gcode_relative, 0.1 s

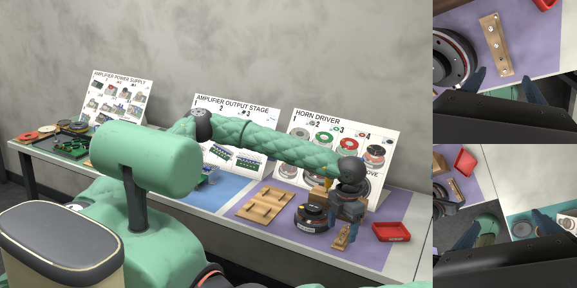R 645 -512 336, 0 0 -100, 0 -100 0, 110. L 679 -237 58, 0 0 -100, -46 -89 0, 78. Camera -436 -538 828, 75 52 -40, 57 -82 0

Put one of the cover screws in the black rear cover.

T1 G91 G1 X-0.4 Y-0.1 Z0.2
T2 G91 G1 X0.0 Y0.1 Z0.0
